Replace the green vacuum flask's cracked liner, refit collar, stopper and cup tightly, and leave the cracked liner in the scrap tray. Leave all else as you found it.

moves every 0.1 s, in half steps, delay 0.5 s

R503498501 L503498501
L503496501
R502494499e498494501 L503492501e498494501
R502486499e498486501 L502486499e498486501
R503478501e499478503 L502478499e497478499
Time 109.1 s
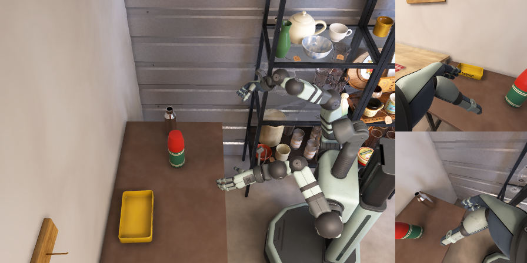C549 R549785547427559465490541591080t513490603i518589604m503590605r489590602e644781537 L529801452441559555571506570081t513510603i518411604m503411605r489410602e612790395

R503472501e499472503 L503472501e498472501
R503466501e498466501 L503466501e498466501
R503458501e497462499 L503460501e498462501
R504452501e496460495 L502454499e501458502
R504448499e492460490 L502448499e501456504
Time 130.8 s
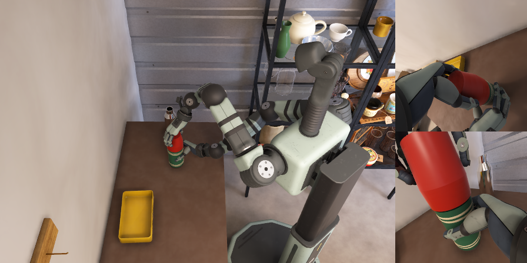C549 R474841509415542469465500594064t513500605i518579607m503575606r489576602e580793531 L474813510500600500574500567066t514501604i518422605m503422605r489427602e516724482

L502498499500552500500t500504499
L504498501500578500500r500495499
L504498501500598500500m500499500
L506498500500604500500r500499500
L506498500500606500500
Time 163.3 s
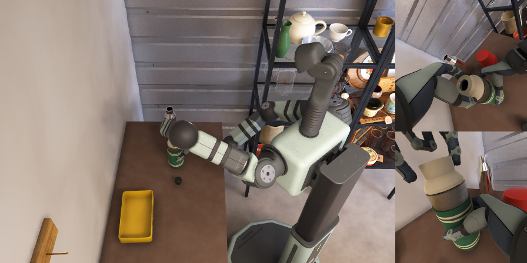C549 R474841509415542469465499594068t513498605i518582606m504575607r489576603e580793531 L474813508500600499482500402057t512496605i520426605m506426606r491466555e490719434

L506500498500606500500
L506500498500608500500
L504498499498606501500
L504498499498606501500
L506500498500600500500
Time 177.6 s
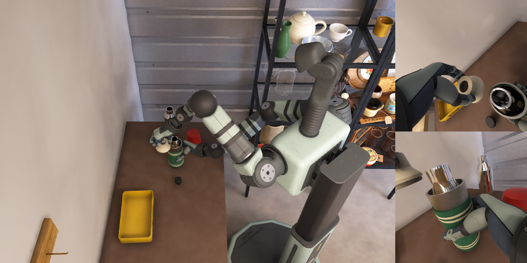C549 R474841509415542469465499594068t513498605i517582607m504575607r490576603e580793531 L461810497500600500600500504041t512489604i520436605m505436605r491463547e504710457

L495556491500536500500
L496556493500536500500
L497556497502536499500
L499554498502534499500
L501550497500532500500
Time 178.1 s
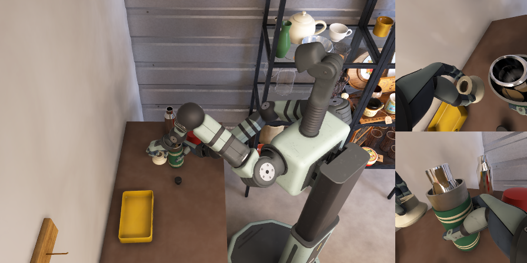C549 R474841509415542469465499594068t513498605i518582607m504575607r490576603e580793531 L457826493500600500595500470041t513490604i520436605m505436605r491463547e494719451

L501544497500524500500
L502536499501516502500
L502530499
L502522499500502500500
L503510501
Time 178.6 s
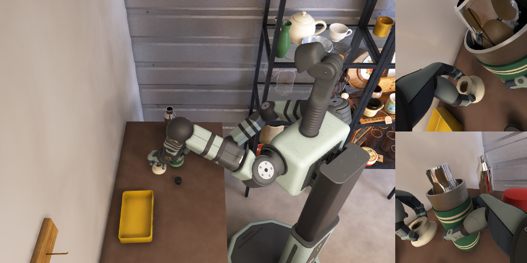C549 R474841509415542469465499594068t513498605i518582607m504575607r490576603e580793531 L456840492500600500582500443041t513490604i520436605m505436605r491463547e488728447

hold
hold
hold
hold
hold
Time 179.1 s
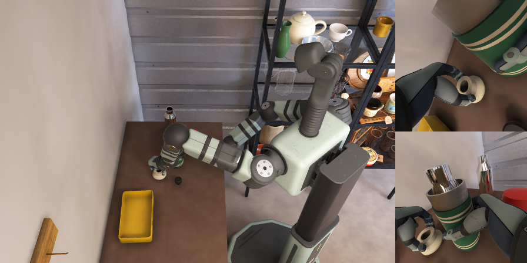C549 R474841509415542469465499594068t513498605i518582607m504575607r490576603e580793531 L456849492500600500576500435041t513490604i520436605m505436605r491463547e484737447

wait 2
Rt498527501i501490502m499488498 L500498500500498500500t500495500i500502500m500502500
L500498500500496500500t500501500i500501500m500501500
L503500501500494500500i500499500m500499500
L504500501500494500500
L504498499500494500500t500501500i500498500m500498500
L502494499500494500500
L502480499t500505500i500495500m500495500
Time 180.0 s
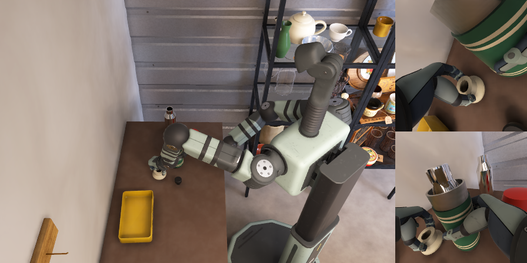C549 R474841509415542469465499594068t513498605i518582607m504575607r490576603e580793531 L456849492500600500577500436042t513490605i520436605m505436606r491463547e485737448

L502462499t500507500i500491500m500490500r500501504
L501442497505500496500t500509500i500488500m500488500
L503426497512498492500t500510500i500488500m500488500r500501504e503456442
L502420495524496483500t500506500r500501504e501462415
L502418495534496476500t500502500r500501504e500476401
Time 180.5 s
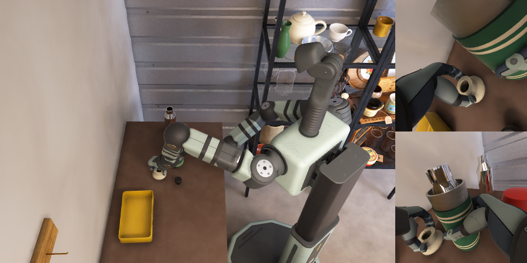C549 R474841509415542469465499594068t513498605i518582607m504575607r490576603e580793531 L456848492500600500580500440047t512493604i520433605m505434605r491463547e485735448

L505418496541496471500r500501504e503490389
L509420495544496468500
L516424497546496467500
L523430500545496470500
L532444508545496470500
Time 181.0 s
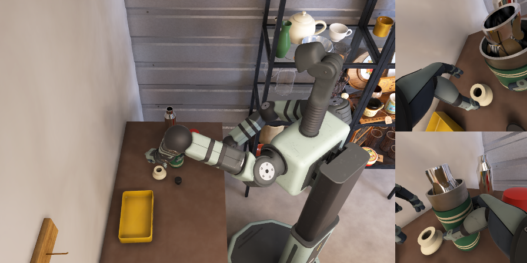C549 R474841509415542469465499594068t513498605i518582607m504575607r490576603e580793531 L456828492512598517582500442073t512504605i520419606m506419606r491465553e486724429

L539462514542496473500
L537488521533496478500
L530506526523496486500
L522510520512498492500
L513508513
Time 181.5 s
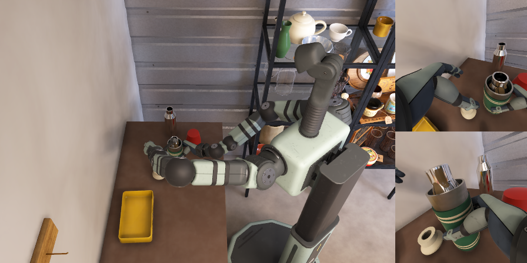C549 R474841509415542469465499594068t513498605i518582607m504575607r490576603e580793532 L462809493536574556584500446072t512503605i520418606m506419606r491466555e489730402

L509504508
Rt500527501r500494500 L505500502
hold
hold
hold
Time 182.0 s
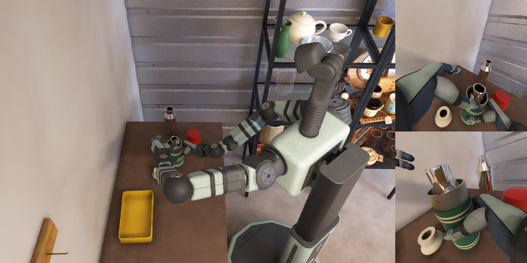C549 R474841509415542469465499594068t513498605i518582607m504575607r490576603e580793532 L469808499543557570585500448072t512503605i520418606m506419606r491466555e486740399

L510510511t500497500i500503500m500503500
L518522523t500493500i500506500m500506500
L522526528t500491500i500509500m500510500
L523526530t500493500i500506500m500506500
L518520523i500502500m500502500
L513512514t500501500m500501500
L508504506t500498500i500503500m500504500
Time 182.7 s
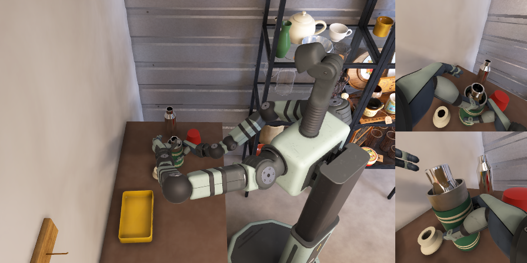C549 R474841509415542469465499594068t513498605i518582607m504575607r490576603e580793532 L470810501543558570585500448069t512502605i520420606m506420606r491466555e485741402

Lt500497500i500504500
L502498499t500496500
Lt500497500i500501500m500502500
Lt500500499i500501500m500502500
Lt500497500i500504500m500505500
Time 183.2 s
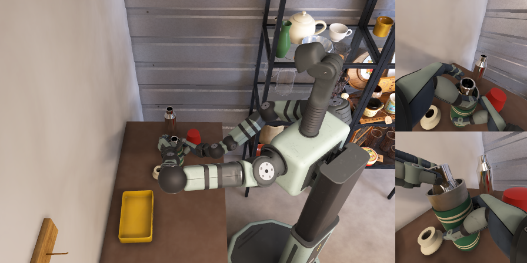C549 R474841509415542469465499594068t513498605i518582607m504575607r490576603e580793531 L474816508543558570585500448055t513494605i520426606m505427606r491466555e482742410

Lt500496500m500505500
Lt500495501i500505500m500506500
Lt500495500i500505500m500506500
Lt500496500i500506500m500506500
Lt500495500i500506500m500506500
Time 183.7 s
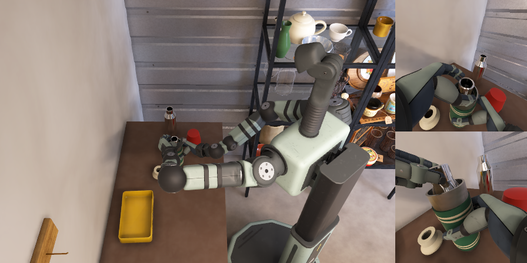C549 R474841509415542469465499594068t513498605i518582607m504575607r490576603e580793531 L474816508543558570585500448046t513491604i520431606m505433606r491466555e482742410

Lt500496500i500506500m500501500
Lt500501500i500506500
Lt500498500i500502500m500503499
Lt500490498i499505499m500507498r500500499
Lt501481495i499508497m499510496r500500497
